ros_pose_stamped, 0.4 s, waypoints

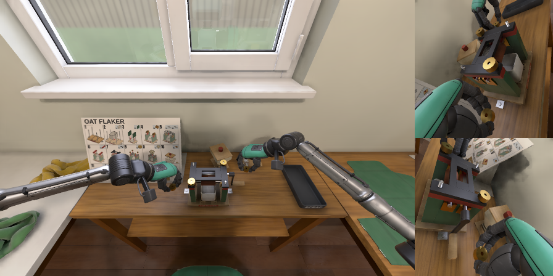R 468 -166 102, -1 0 -100, 52 86 0, 17, tips 14 30 124, 25 62 125, 7 61 125, -10 42 56, -22 42 51. L 388 136 97, 0 -1 -100, -71 71 0, 16, tips 15 -31 124, 24 -64 125, 6 -61 125, -10 -43 56, -22 -42 51. Head 0 38. Camera 110 0 586, 75 0 -66, 0 -100 0
right_pose: {position: {x: 0.4680, y: -0.1661, z: 0.1022}, orientation: {x: -0.267, y: -0.964, z: 0.001, w: 0.004}}
right_gripper: {position: 0.0165}
right_thumb: {thumb_x: 0.0140, thumb_y: 0.0302, thumb_z: 0.1242}
right_index: {index_x: 0.0246, index_y: 0.0621, index_z: 0.1254}
right_middle: {middle_x: 0.0068, middle_y: 0.0613, middle_z: 0.1249}
right_ring: {ring_x: -0.0104, ring_y: 0.0424, ring_z: 0.0559}
right_little: {little_x: -0.0219, little_y: 0.0417, little_z: 0.0510}
left_pose: {position: {x: 0.3875, y: 0.1357, z: 0.0972}, orientation: {x: 0.383, y: -0.924, z: 0.003, w: 0.002}}
left_gripper: {position: 0.0164}
left_thumb: {thumb_x: 0.0150, thumb_y: -0.0309, thumb_z: 0.1240}
left_index: {index_x: 0.0235, index_y: -0.0636, index_z: 0.1254}
left_middle: {middle_x: 0.0057, middle_y: -0.0609, middle_z: 0.1250}
left_ring: {ring_x: -0.0101, ring_y: -0.0432, ring_z: 0.0558}
left_little: {little_x: -0.0219, little_y: -0.0417, little_z: 0.0512}
head: {pan: 0.000, tilt: 0.664}

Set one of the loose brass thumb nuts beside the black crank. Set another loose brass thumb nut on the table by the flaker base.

right_pose: {position: {x: 0.4572, y: -0.1881, z: 0.0285}, orientation: {x: -0.323, y: -0.946, z: 0.002, w: 0.002}}
right_gripper: {position: 0.0019}
right_thumb: {thumb_x: 0.0174, thumb_y: 0.0492, thumb_z: 0.1177}
right_index: {index_x: 0.0223, index_y: 0.0510, index_z: 0.1220}
right_middle: {middle_x: 0.0058, middle_y: 0.0540, middle_z: 0.1217}
right_ring: {ring_x: -0.0106, ring_y: 0.0426, ring_z: 0.0556}
right_little: {little_x: -0.0212, little_y: 0.0409, little_z: 0.0517}
left_pose: {position: {x: 0.3780, y: 0.1452, z: 0.0295}, orientation: {x: 0.330, y: -0.944, z: 0.003, w: 0.003}}
left_gripper: {position: 0.0018}
left_thumb: {thumb_x: 0.0176, thumb_y: -0.0496, thumb_z: 0.1179}
left_index: {index_x: 0.0221, index_y: -0.0531, index_z: 0.1226}
left_middle: {middle_x: 0.0058, middle_y: -0.0544, middle_z: 0.1223}
left_ring: {ring_x: -0.0104, ring_y: -0.0427, ring_z: 0.0559}
left_little: {little_x: -0.0212, little_y: -0.0410, little_z: 0.0515}
head: {pan: -0.001, tilt: 0.665}
